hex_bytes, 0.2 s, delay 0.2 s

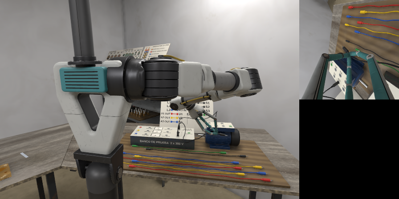R 368 405 951, 68 73 -8, -64 65 41, 0, tips 0 -1 196, 5 2 201, -4 3 201. Base. Camera 1461, -1 21 98, 100 3 0

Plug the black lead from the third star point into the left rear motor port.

73E7D873976982C9BAAD4800800800800800800800800800800800800
